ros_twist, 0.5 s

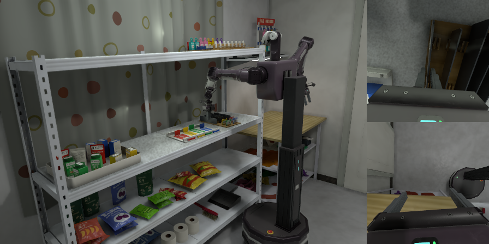R 72 -591 126, -29 -9 -95, -20 98 -4, 110. L 576 156 45, 0 0 -100, 4 -100 0, 13. Base. Camera -1055 1798 633, 74 -62 -26, -65 -76 -5

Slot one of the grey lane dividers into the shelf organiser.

right_twist: {linear: {x: 0.000, y: 0.000, z: 0.000}, angular: {x: 0.00, y: 0.00, z: 0.00}}
right_gripper: {position: 0.110}
left_twist: {linear: {x: 0.000, y: -0.001, z: -0.007}, angular: {x: 0.00, y: 0.00, z: 0.00}}
left_gripper: {position: 0.000}
cmd_vel: {linear: {x: 0.000, y: 0.000}, angular: {z: 0.000}}
